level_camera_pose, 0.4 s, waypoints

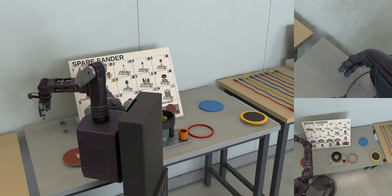R -588 835 1632, -1 97 -23, -42 21 89, 47, tips 13 9 104, 20 69 105, 5 69 105, -9 34 55, -18 33 50. Base. Camera 952, -1 42 91, 100 4 0
R353709658499597477458521589047t500500500i500500500m500500500r500500500l500500500 B500500500

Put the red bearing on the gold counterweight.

R367720673499600493493507600046t500501500i500499500m500499500r500500501
